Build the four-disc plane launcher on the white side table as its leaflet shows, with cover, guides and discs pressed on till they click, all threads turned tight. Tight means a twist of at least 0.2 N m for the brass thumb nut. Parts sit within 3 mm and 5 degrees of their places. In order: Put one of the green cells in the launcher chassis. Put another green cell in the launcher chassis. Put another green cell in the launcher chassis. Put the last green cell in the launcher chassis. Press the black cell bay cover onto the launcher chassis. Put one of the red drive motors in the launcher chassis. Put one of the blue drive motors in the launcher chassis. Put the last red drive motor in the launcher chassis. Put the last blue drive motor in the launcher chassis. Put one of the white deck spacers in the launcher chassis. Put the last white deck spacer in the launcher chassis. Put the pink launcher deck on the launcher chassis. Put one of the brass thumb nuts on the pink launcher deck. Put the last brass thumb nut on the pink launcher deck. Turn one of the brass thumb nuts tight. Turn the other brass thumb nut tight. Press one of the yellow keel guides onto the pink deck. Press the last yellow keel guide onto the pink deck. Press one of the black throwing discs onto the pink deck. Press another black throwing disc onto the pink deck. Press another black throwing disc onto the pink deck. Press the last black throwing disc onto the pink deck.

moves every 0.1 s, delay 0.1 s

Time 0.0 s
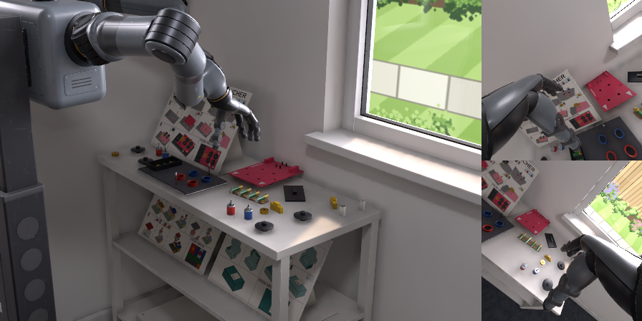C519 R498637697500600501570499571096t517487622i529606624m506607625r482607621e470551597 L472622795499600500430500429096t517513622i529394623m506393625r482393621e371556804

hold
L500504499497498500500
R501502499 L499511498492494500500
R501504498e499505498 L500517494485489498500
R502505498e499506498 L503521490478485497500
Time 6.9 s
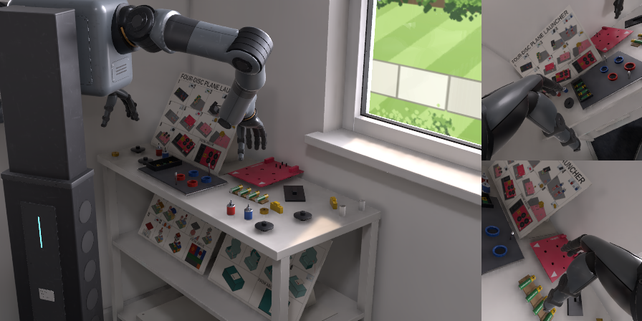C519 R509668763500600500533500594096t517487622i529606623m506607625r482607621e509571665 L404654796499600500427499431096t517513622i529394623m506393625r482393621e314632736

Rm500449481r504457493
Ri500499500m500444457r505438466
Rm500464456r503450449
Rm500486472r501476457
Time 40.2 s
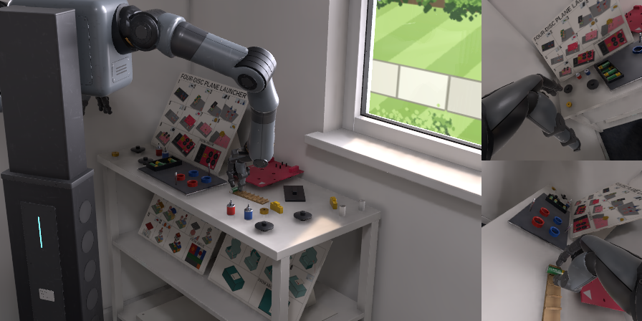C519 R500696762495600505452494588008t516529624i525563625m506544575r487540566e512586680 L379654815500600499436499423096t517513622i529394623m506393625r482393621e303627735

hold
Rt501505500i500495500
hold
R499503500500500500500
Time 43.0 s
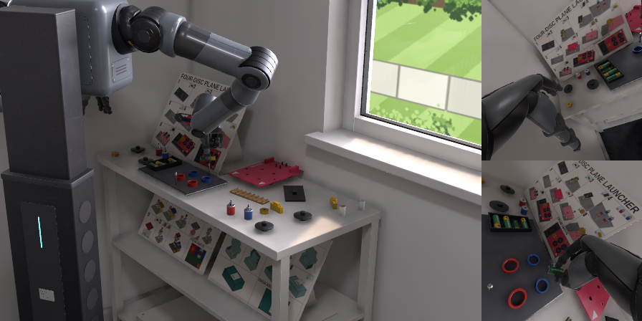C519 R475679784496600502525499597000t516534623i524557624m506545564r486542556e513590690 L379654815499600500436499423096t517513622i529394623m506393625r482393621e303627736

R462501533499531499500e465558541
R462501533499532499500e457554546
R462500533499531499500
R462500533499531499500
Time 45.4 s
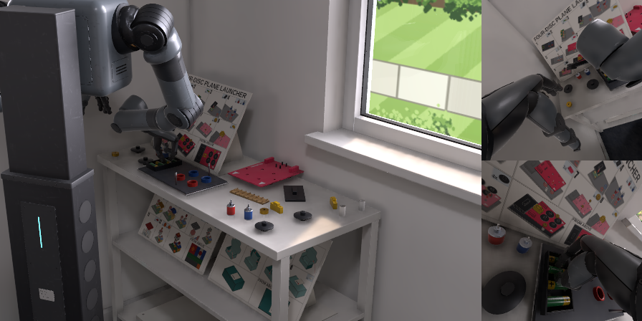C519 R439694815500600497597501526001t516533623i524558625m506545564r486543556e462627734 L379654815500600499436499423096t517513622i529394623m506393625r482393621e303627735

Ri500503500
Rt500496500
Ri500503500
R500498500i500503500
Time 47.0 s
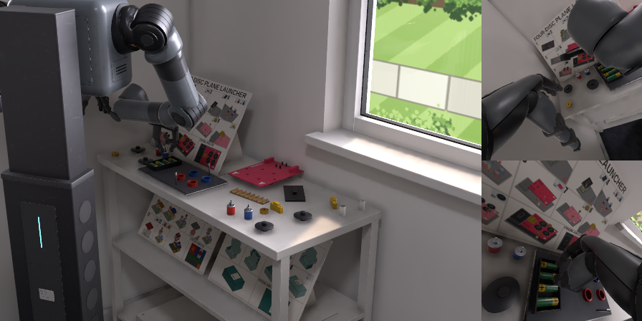C519 R439684814500600497597501526007t516529623i525563625m506544574r487541566e465626734 L379654815500600499436499423096t517513622i529394623m506393625r482393621e303627735

R500487500
R500493500
hold
hold
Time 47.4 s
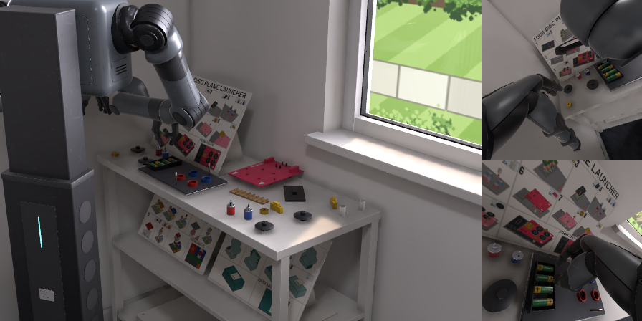C519 R439678814500600497596501526007t516530623i525563625m506544575r487540567e466626734 L379654815500600499436499423096t517513622i529394623m506393625r482393621e303627735

hold
Rt500499501i500502501m500500501
Rt500490502i501513502m500501511
Rt500475502i502525502m500514534 L499500500
Rt501466500i503536499m500537546
Rt501467496i503528497m500558537
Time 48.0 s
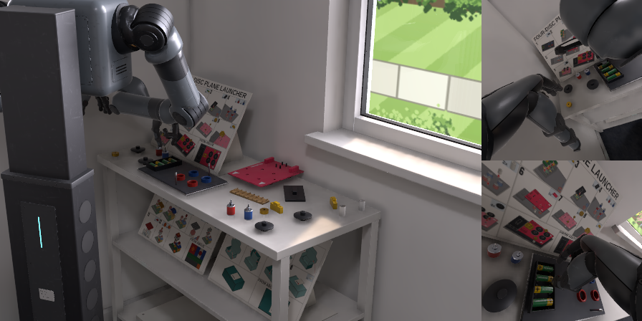C519 R439678814500600497597501526023t516520625i526575627m506545588r487540567e466626734 L379654815500600499436499423096t517513622i529394623m506393625r482393621e303627735

Ri502519496m500545517
Rm500530502 L501500500
Rm500512499
hold
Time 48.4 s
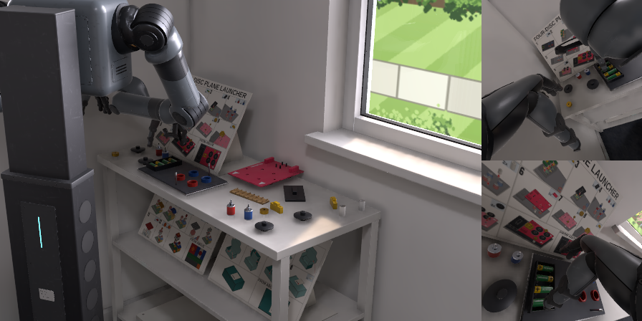C519 R439678814500600497596501526096t517489622i529604624m506600625r487540567e466626734 L379654815500600499436499423096t517513622i529394623m506393625r482393621e303627735

hold
Rm500501500
R503500499t500511502i500496501m500496500
R510500495500501500500t500517502i499491501m500490500
R519500490500502500500t500518502i499489501m500488500
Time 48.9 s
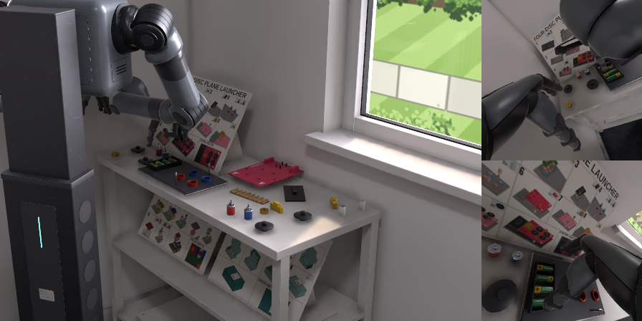C519 R439678814500600497596501526096t517489622i529605624m506606625r487540567e466626734 L379654815500600499436499423096t517513622i529394623m506393625r482393621e303627735

R530500483500502500500t500514500i499488500m500488500e522500481
R539500478501503500500t500513500i499488500m500488500e529498475
R548501474501504500500t500515500i499488500m500488500
R552500472500504500500t500510500i499488500m500488500
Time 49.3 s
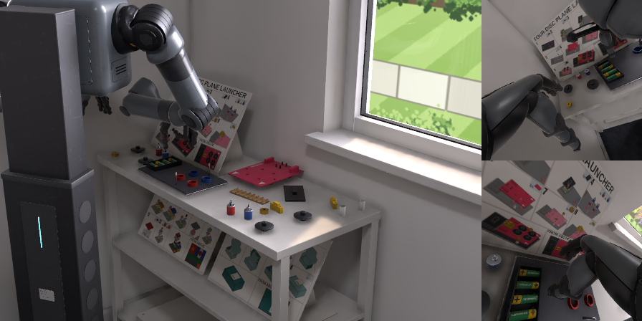C519 R451678808500600498597500523065t517509624i528590625m506591625r487540567e475626726 L379654815500600499436499423096t517513622i529394623m506393625r482393621e303627735

R554500471500504500500i499488500m500488500
R554500470500504500500t500502500i499489500m500488500e530487462
R554500470500504500500i500495500m500495500e529484464 L499500500
R554500471500504500500t499502500i500496500m500495500e525482464
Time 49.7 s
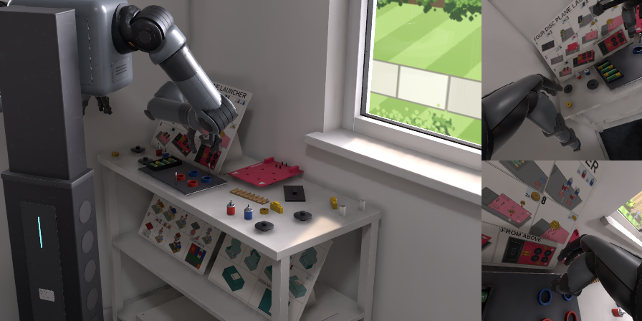C519 R474679796499600499599501517040t517519624i526575625m506576625r487540567e488623709 L379654815500600499436499423096t517513622i529394623m506393625r482393621e303627735

R553500471500504500500t499503500e521481465
R553499471500504500500t500501500m500498500e519479466
R553500471500504500500e517478468
R554500471500504500500t500501500e516476469
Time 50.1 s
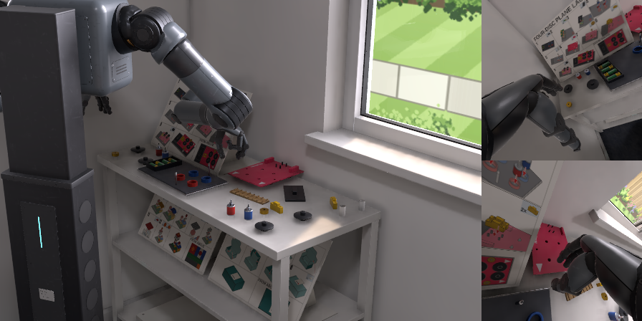C519 R497679783499600499599501511034t517521624i526572625m506571625r487540567e498614694 L379655815500600499436499423096t517513622i529394623m506393625r482393621e303627735

R554500471501504500500e514475472
R554500470501504500500e512474474 L500499500
R554500470500504500500t500501500e509475477
R554501471500504500500e507477481
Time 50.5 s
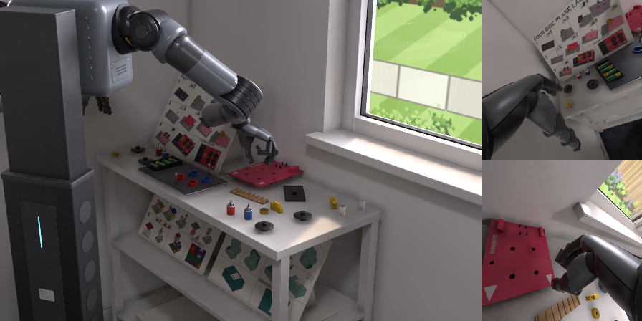C519 R521679771498600501600502505033t517522624i526571625m506571625r487540567e504604682 L379654815500600499436499423096t517513622i529394623m506393625r482393621e303627735

R549505473500504500500e505482486
R540509478500503499500e502490492
R526515486500502499500e499500497
R512516494
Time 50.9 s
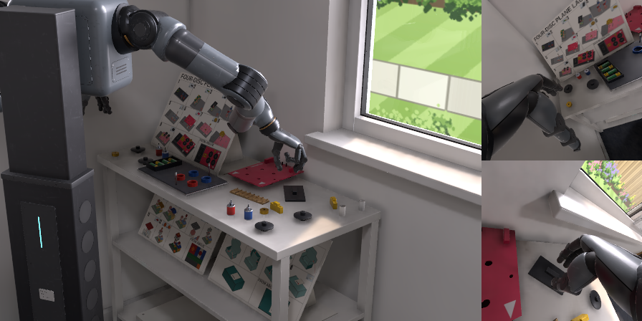C519 R542681759498600501600502500033t517522624i526571625m506571625r487540567e506596676 L379654815500600499436499423096t517513622i529394623m506393625r482393621e303627735

R504510498
hold
hold
hold
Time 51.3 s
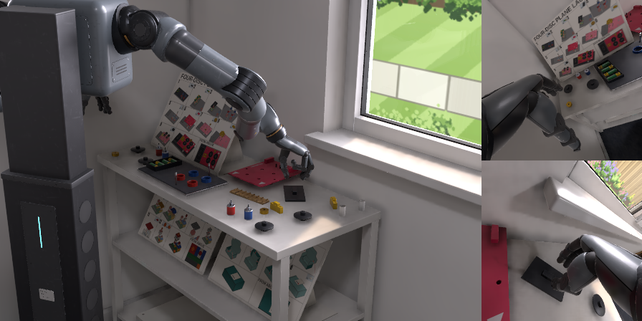C519 R545686758499600501600501499033t517522624i526571625m506571625r487540567e505598676 L379654815500600499436499423096t517513622i529394623m506393625r482393621e303627735

hold
R500511500 L501500500
R500521500
R500523500
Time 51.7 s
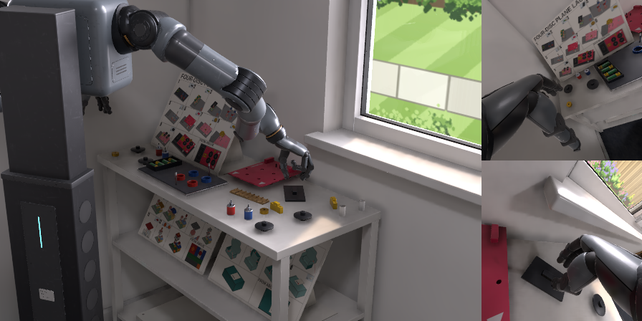C519 R545687758499600501600501499033t517522624i526571625m506571625r487540567e505599677 L379654815500600500436499423096t517513622i529394623m506393625r482393621e303627736

R500519500 L500500500
R499514500501500500500
R499509500
R500505500
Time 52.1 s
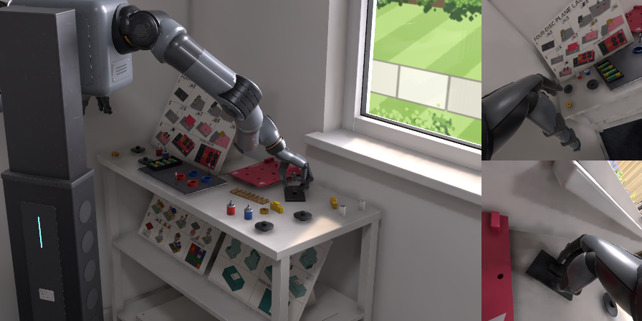C519 R545696758498600501600502499033t517522624i526571625m506571625r487540567e503604679 L379654815500600499436499423096t517513622i529394623m506393625r482393621e303627736

hold
hold
R500500500t500503500i500497500m500497500
Rt500505500i499495500m500495500
Rt500505500i499494500m500495500
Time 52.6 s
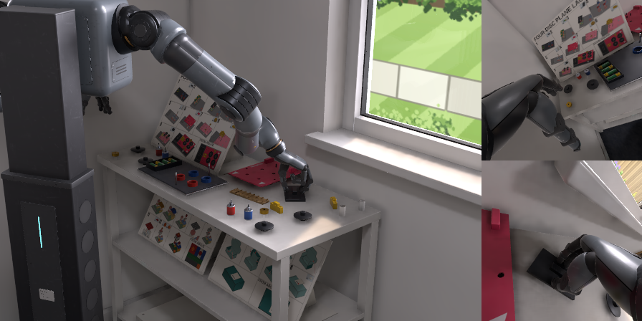C519 R545697758498600501600502499032t517522624i526571625m506571625r487540567e502605679 L379654815500600499436499423096t517513622i529394623m506393625r482393621e303627736

Rt500505500i499494500m500495500
Rt500505500i499494500m500495500
Ri499494500m500495500
Rt500505500i499494500m500495500
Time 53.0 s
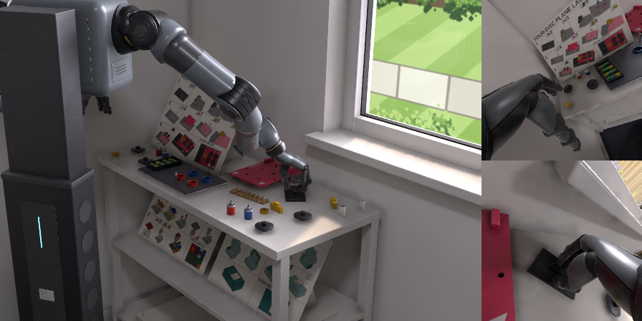C519 R545697758498600501600502499018t517529624i525563625m506564625r487540567e502605679 L379654815500600499436499423096t517513622i529394623m506393625r482393621e303627736

Rt500505500i500500499m500495500
Rt500505500m500495500
Rt500502499i500497499m500499499
Rt501510496i499492498m500495497r500500499
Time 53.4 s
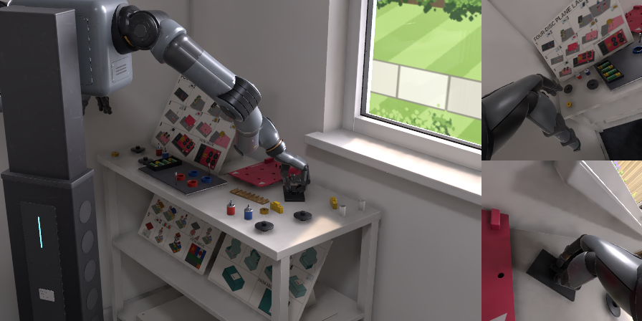C519 R545697758498600501600502499012t517532624i525561624m506560626r487540567e502605679 L379654815500600499436499423096t517513622i529394623m506393625r482393621e303627736

Rt502520493i499487497m500491495r500500497
Rt503526489i499486495m500488494
Rt503525490r500500497
Rr500500497
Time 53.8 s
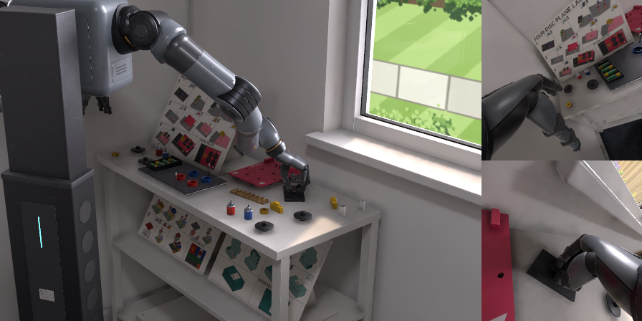C519 R545697758498600501600502499009t516533623i525558624m506559624r487540564e502605679 L379654815500600499436499423096t517513622i529394623m506393625r482393621e303627736

Rr500500497
Rr500500497
R500499500
R500495500r500501497
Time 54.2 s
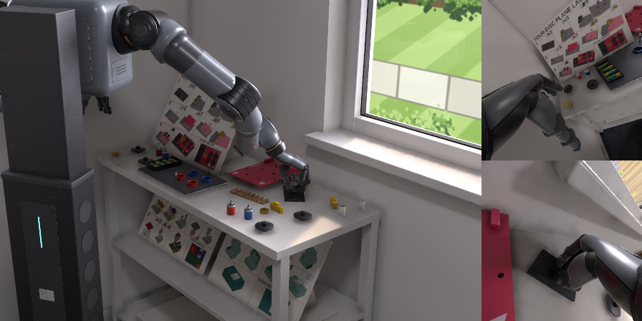C519 R545697758499600501600501499008t516534623i525558624m506559624r487540560e502605679 L379654815500600499436499423096t517513622i529394623m506393625r482393621e303627736

R500489500
R500477500e508484494
R498467500500499500500r500501498
R487462506500493500500
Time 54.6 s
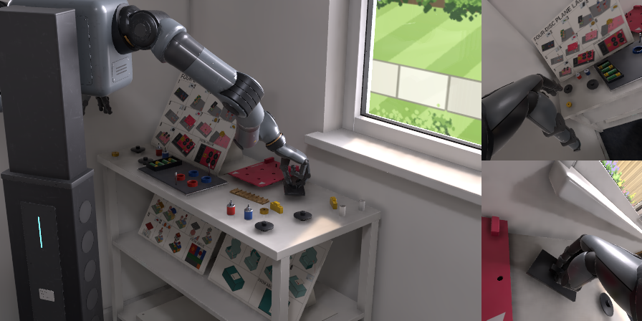C519 R545690758499600502600501499008t516534623i525558624m506559624r487541558e504601678 L379654815500600499436499423096t517513622i529394623m506393625r482393621e303627736

R473463513500485500500
R460474521500476500500
R451488526499471500500e505489500 L499500500
R448498527499469501500
